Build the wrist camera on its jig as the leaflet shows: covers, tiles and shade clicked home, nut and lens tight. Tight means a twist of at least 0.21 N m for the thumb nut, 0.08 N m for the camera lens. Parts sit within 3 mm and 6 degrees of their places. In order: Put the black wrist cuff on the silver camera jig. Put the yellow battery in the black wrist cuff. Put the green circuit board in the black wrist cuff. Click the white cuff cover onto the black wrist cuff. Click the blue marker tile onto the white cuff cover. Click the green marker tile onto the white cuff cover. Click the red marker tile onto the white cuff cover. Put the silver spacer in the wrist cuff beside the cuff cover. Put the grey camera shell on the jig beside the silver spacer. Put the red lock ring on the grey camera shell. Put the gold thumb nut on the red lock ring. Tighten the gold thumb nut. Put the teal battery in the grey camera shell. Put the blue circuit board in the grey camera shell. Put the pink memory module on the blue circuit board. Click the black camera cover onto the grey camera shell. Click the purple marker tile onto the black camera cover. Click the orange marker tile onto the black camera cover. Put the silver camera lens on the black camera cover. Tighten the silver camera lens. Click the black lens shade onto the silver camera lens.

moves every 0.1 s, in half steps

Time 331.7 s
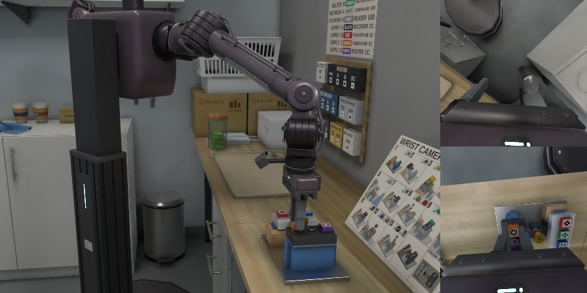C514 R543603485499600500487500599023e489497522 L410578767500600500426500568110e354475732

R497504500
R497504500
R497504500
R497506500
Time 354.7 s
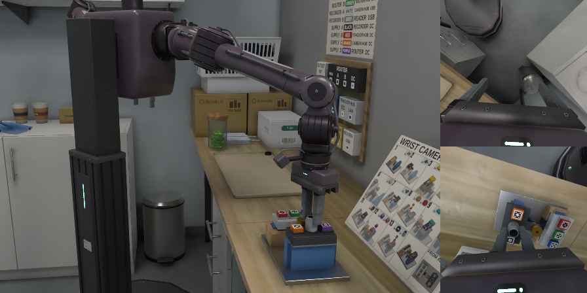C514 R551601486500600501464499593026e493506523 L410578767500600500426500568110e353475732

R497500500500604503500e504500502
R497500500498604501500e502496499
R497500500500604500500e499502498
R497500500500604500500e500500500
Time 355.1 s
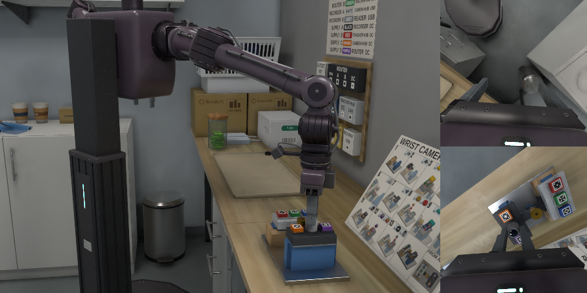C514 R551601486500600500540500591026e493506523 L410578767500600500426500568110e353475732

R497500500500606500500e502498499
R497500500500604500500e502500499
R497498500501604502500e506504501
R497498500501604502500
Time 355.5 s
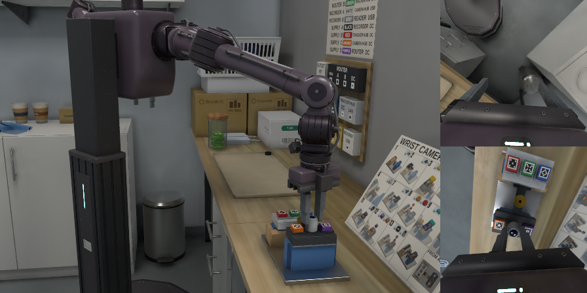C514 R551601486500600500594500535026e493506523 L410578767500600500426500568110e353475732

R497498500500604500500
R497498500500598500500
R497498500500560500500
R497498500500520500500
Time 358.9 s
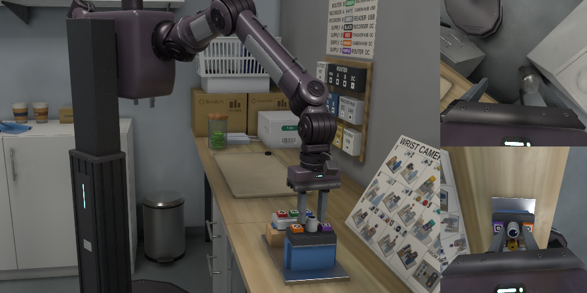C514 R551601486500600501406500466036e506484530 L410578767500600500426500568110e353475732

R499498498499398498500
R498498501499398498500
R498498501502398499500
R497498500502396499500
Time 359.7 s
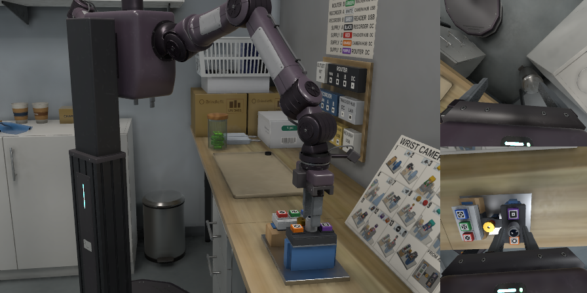C514 R551601486500600500521501402036e515481538 L410578767500600500426500568110e353475732

R497498500
hold
R497498500500502500496
hold
hold
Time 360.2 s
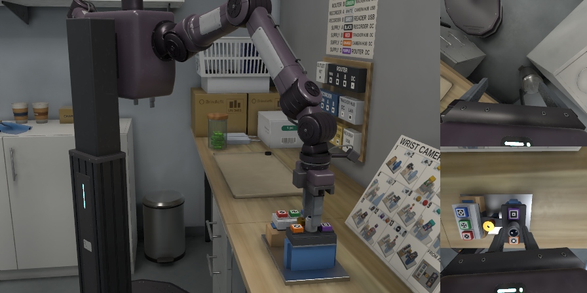C514 R551601486500600501521501402036e516481538 L410578767500600500426500568110e353475732

hold
R497500500500500500496
hold
R497498500500500500496
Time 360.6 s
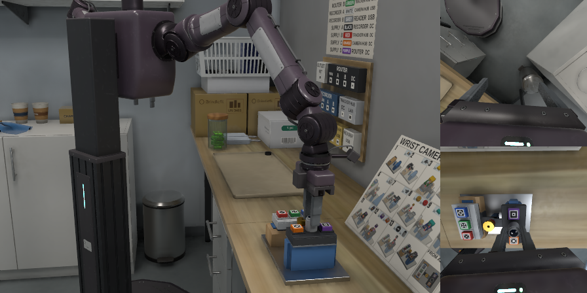C514 R551601486500600501521501402028e516481538 L410578767500600500426500568110e353475732

hold
R497498500500500500496
hold
R497498500500524500500
R497498500500566500500
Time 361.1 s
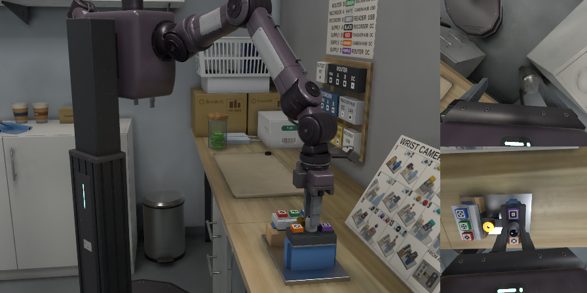C514 R551601486499600501514501401026e515481537 L410578767500600500426500568110e353475732

R497498500500596500500e471498481
R497498500500604500500
R497498500500606500500
R497498500498606501500
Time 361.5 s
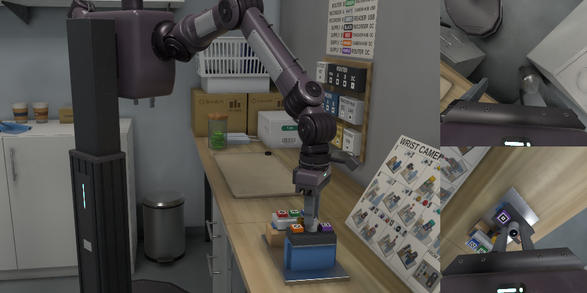C514 R551601486500600501442501419026e510482533 L410578767500600500426500568110e353475732

R499498498498606501500
R499498498500606500500
R497498500500604500500
R497498500500604500500
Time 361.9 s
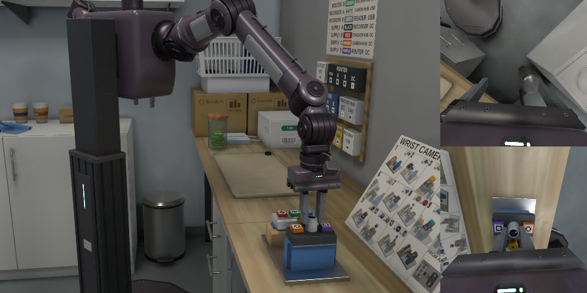C514 R551601486500600500401500485026e505484530 L410578767500600500426500568110e353475732

R497498500500606500500
R497498500501606502500
R497498500501604502500
R497498500500606500500
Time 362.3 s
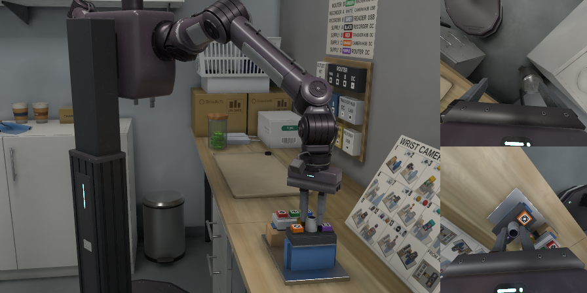C514 R551601486500600500421500561026e501489527 L410578767500600500426500568110e353475732

R497498500500606500500
R497498500501606502500
R497498500501604502500
R497498500500604500500e484536492
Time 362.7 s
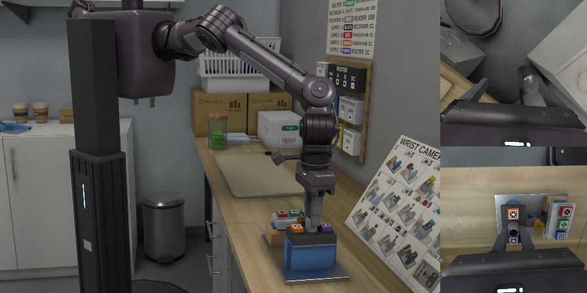C514 R551601486500600500489500599026e497494525 L410578767500600500426500568110e353475732

R497498500500606500500
R497498500500606500500
R497498500500606500500
R497498500500604500500
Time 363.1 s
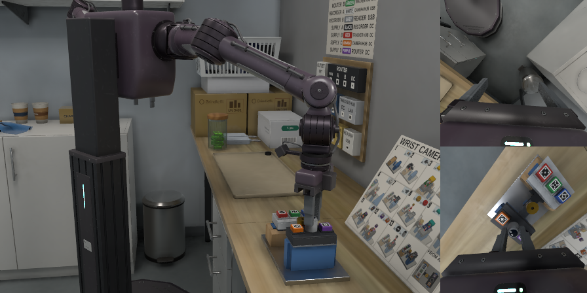C514 R551601486500600500564500576026e494502523 L410578767500600500426500568110e353475732

R497498500500604500500
R497498500502606499500
R497498500502606499500
R497498500500606500500
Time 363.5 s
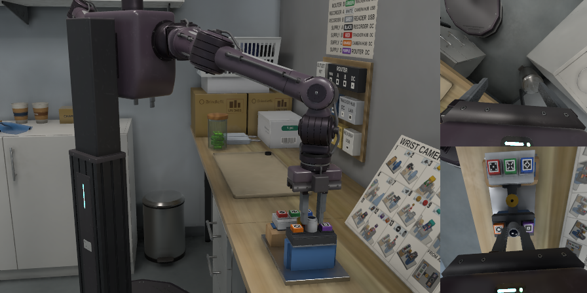C514 R551601486500600501600500507026e493508523 L410578767500600500426500568110e353475732

R498498501500582500500
R498496501500540500500
hold
hold
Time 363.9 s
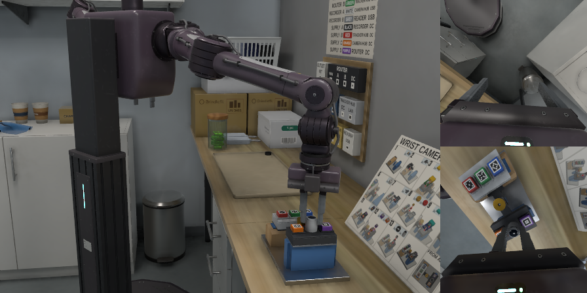C514 R551601486500600500595500470026e492511523 L410578767500600500426500568110e354475732

hold
hold
hold
R496496501
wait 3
R498496501500500500515
R498496501500500500510
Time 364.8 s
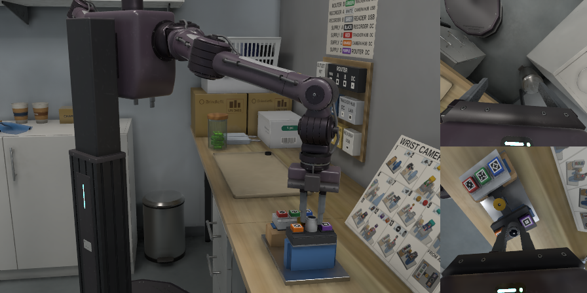C514 R551601486500600500595500470026e492510523 L410578767500600500426500568110e353475732

hold
hold
hold
R497498500
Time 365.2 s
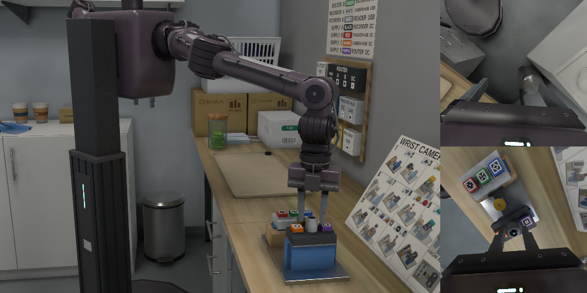C514 R551601486500600500595500470036e492510523 L410578767500600500426500568110e354475732

R497498500500492500500
R497498500500478500500
R497498500500454500500
R497498500500424500500
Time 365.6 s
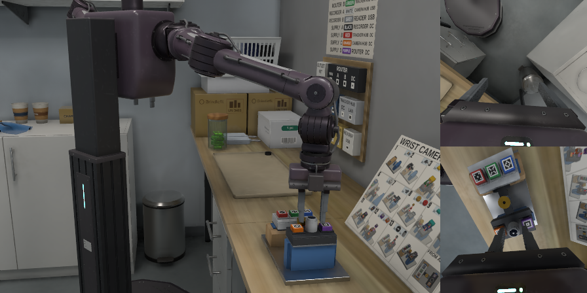C514 R551601486500600500600500496036e492509523 L410578767500600500426500568110e354475732

R497498500502406499500
R497498500500400497500
R497500500499400498500
R497498500500400500500
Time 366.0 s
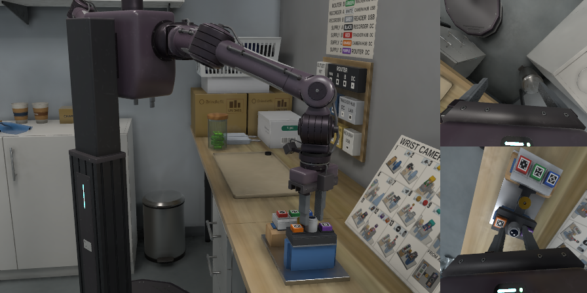C514 R551601486500600500576500565036e493504523 L410578767500600500426500568110e354475732

R498498501500400500500
R497498500499400498500
R497498500500400500500
R497498500500400500500
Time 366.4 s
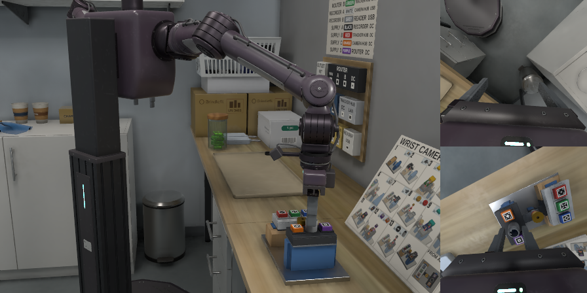C514 R551601486499600500509500600036e496497524 L410578767500600500426500568110e354475732

R498498501502400499500
R497498500499400498500
R497500500499400498500
R497498500500400500500
